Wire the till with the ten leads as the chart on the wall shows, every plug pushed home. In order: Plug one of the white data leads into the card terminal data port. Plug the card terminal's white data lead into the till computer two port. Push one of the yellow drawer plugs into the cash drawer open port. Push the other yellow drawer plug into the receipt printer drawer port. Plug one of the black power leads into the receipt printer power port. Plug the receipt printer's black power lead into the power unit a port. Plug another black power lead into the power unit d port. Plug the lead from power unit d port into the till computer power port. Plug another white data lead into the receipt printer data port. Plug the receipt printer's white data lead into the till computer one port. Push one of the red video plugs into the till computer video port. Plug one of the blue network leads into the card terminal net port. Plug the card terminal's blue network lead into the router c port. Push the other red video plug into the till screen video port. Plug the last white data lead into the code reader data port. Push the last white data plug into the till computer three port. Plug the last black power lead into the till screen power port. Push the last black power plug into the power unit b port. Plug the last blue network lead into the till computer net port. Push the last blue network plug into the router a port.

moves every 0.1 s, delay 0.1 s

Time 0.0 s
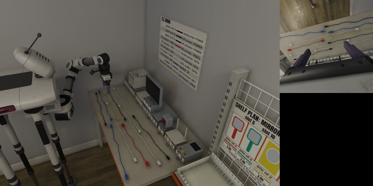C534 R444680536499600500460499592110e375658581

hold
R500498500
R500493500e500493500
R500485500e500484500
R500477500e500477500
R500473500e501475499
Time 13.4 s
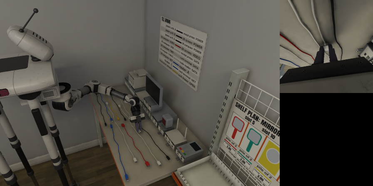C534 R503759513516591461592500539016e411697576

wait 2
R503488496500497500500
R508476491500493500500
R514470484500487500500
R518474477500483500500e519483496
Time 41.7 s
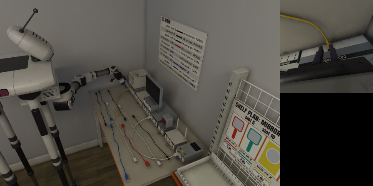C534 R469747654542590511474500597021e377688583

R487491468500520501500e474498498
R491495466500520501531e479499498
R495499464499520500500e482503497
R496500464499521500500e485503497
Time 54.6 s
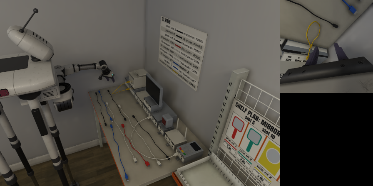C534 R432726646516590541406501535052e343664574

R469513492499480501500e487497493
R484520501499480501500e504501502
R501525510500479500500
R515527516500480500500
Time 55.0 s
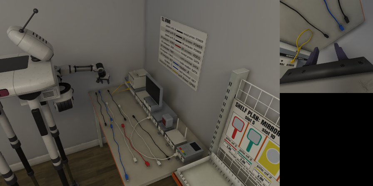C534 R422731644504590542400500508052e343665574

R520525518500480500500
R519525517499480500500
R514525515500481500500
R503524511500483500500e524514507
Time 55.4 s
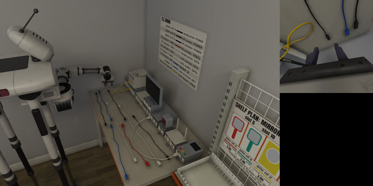C534 R430742651492591541402501479052e359673581

R493521506500486500500e512508503
R488514502500489500500e503506501
R490510499500492500500e499505500
R495504499
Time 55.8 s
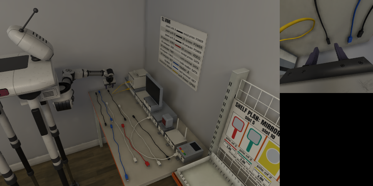C534 R427749653484591539408500462052e362676582

hold
hold
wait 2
R498506504500500500470
R496513508
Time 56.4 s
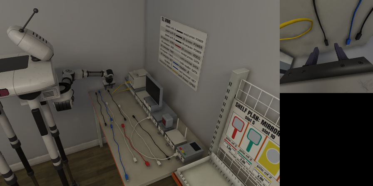C534 R426750653483591539408500460052e362676582

R495518510
R496518509
R497515507
R497512505
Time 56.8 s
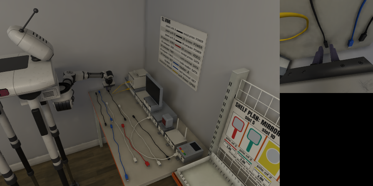C534 R425757657483591538408500460022e363681582

R498508503
R499506502
hold
hold
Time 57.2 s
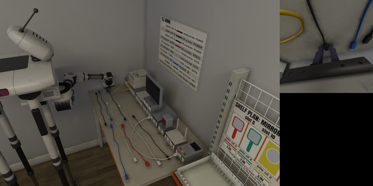C534 R424760658483591539408500460022e364683582

hold
R500500500500499500478
hold
hold
hold
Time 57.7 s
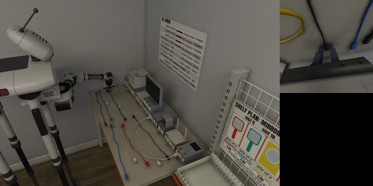C534 R424760658483591538409500459019e364683582

hold
hold
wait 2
R502489500500503500500
R506478499500507500500e496484500
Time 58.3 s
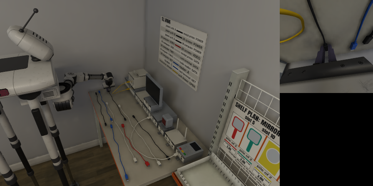C534 R424759658484591539408500460012e364682582

R510470499500513500500
R513471498500517500500
R513472497500519500500
R512471497500520500500
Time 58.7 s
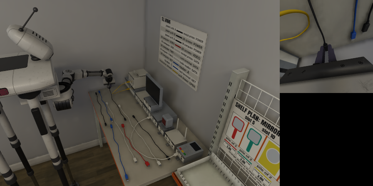C534 R429747657492591541402500480012e361675581

R510470496500520500500e488482496
R509470496500520500500
R508471495500520500500
R511470495500520500500
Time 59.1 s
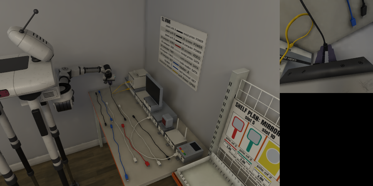C534 R433735656504591542400500509012e356669580

R513473492500520500500
R517476489500520500500
R521483486500520500500e498494499
R524489484500519500500e503495501
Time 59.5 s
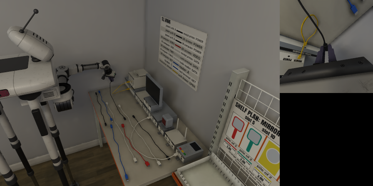C534 R439726651515591539407500536012e353666579

R527495483500519500500e504498501
R527500482500520500500
R526505482500520500500
R525510483500520500500
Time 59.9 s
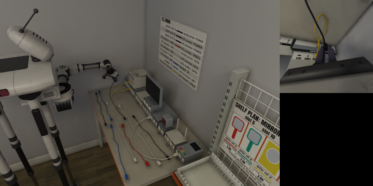C534 R450725644525591534420500560012e355667579

R525515488500520500500
R525517494500520499500
R526514502500520499500e519515506
R528508507500519500500
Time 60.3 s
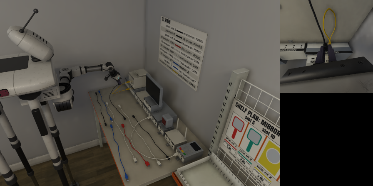C534 R460731641534590526440500580012e360674581

R527503509500518500500
R525503509500517500500
R521501508500512500500
R517501507
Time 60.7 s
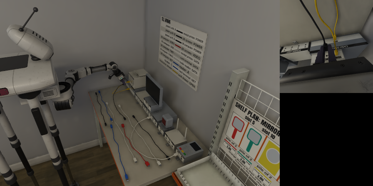C534 R470732645539591517459500591012e372677583

R512501505
R508501504
hold
hold
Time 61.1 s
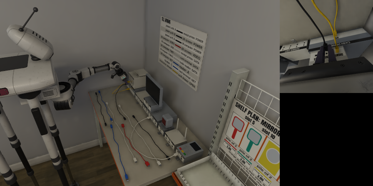C534 R474733646539591517460500592012e376678584

hold
R500500500500501500500
hold
hold
hold
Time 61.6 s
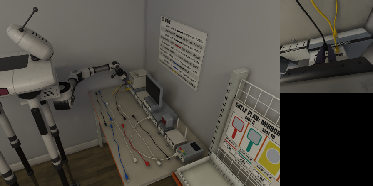C534 R474733646539591516461500592012e376678584

R504500498501500501500
R508500497
R510500498
R509500501500500501500
R507500503
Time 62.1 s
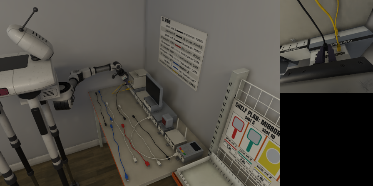C534 R477733646538591517461499592012e380678584

R507500503
R506500503
R506500502
R506500503500500499500
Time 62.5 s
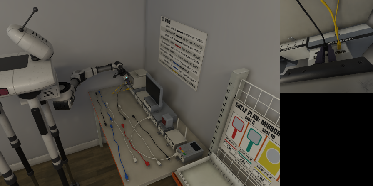C534 R479733647537591517461499592012e383678584

R508498504
R509498504501500498500
R510498505
R509498504502500497500
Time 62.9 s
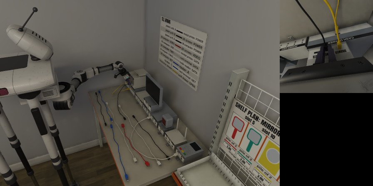C534 R481733647537591516461500592012e386678584

hold
hold
R503498502
R500498500502500498510
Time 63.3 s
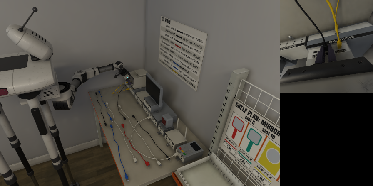C534 R481733648538591516461500592012e386679584

hold
hold
hold
hold
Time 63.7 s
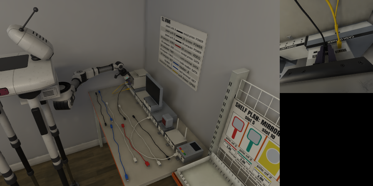C534 R481733648539591517461499592014e384679584

R499499500
hold
hold
hold
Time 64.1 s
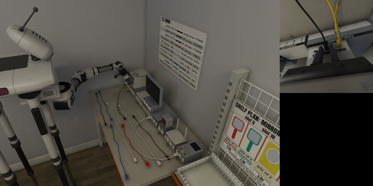C534 R481732647539590518461499592022e384679584

R494490496
R487481491500502500500e480488500
R479478481500508500500e467487499
R475485471500515500500e462493498
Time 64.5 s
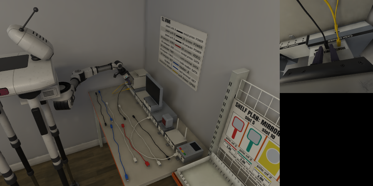C534 R478728645539590517463498593022e377675584

R479492462499519500500
R486495457499520500530
R494500454499521500500
R499504453500521500500e484505497
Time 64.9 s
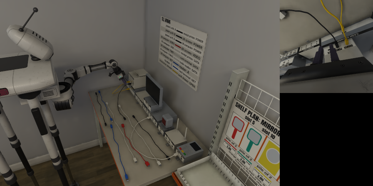C534 R470724630543590507487499599022e364676582

R502509453499520500500
R502512453499520500500
R501514455499520500500
R501515455500520501500e495509498
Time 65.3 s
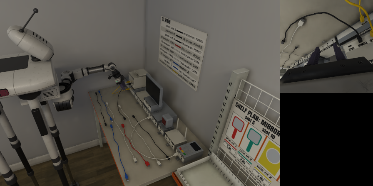C534 R470728611543590494515499599052e360681581

R501515456500520501500e496508498
R501515455500520500500e500509499
R501516456499520500500e500511499
R501515456499519500500
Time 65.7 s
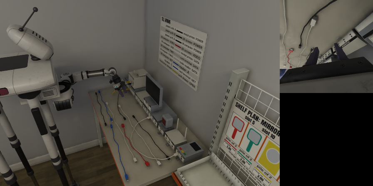C534 R470734593539590483542499591052e359684580

R501515456499519500500
R500515456500520500500
R500515456500520501500e508507501
R500515457500519501500e509506501
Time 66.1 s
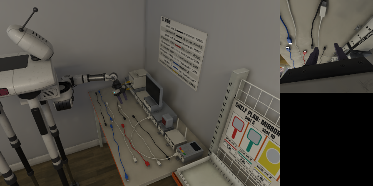C534 R470740575533590473565499576052e360689580

R500515460500518500500e510507501
R500515465500516500500e509510500
R500514472499514500500e510507501
R500512477499511500500e509507500
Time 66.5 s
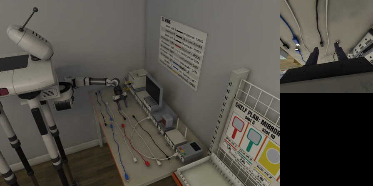C534 R470746560525591466581499558052e364691580

R500510483500508500500e506506500
R500506489500505500500e504503500
R500504495500503500500
hold
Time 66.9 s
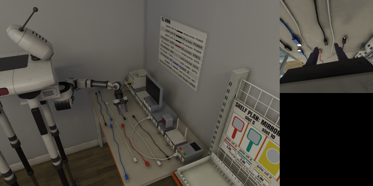C534 R470750554521590463587500549052e366693581

hold
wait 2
R501507497500500500470
R502514494
R503518492
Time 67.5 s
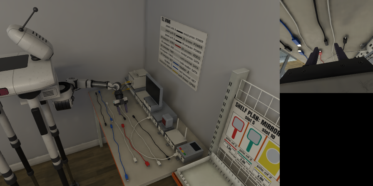C534 R470752553521590463587500549052e367695580

R504516494
R503514495
R502512496
R502508497
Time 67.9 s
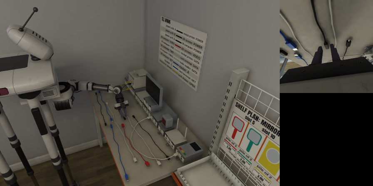C534 R471758550521590463587500549022e368698580

R501506498
hold
R500501499
hold
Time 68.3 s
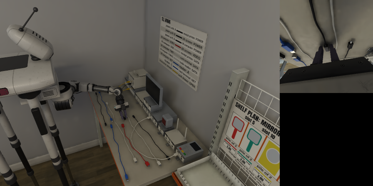C534 R472760550521590463587500549022e369699579

R500500500500500501478
R500500500
R500500500500500500500
hold
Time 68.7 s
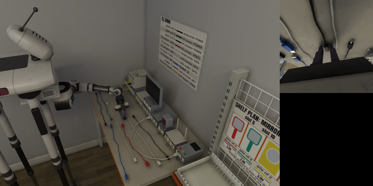C534 R472760550520591463587500549021e369699580

hold
hold
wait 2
R501488504500497500500e499491502
R502477509500493500500
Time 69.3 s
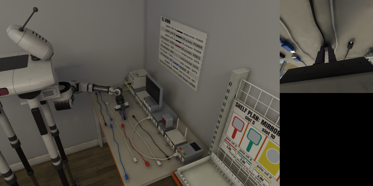C534 R472759550521591463587500550012e369698580

R503471518500487500500
R503474524500482500500
R501482531500480500500
R499490535500480500500e486492499
